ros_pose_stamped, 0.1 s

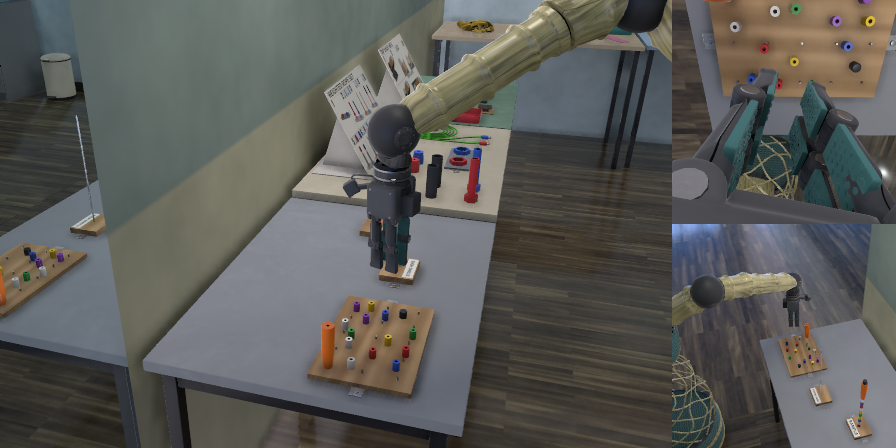R 780 59 201, -1 0 -100, 0 -100 0, 22. Camera 319 962 744, 48 -76 -43, -84 -54 1
pose: {position: {x: 0.7803, y: 0.0591, z: 0.2007}, orientation: {x: 1.000, y: 0.000, z: -0.005, w: 0.001}}
gripper: {position: 0.0224}

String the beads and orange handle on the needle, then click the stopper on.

pose: {position: {x: 0.7926, y: 0.0794, z: 0.1534}, orientation: {x: 1.000, y: 0.000, z: 0.000, w: -0.001}}
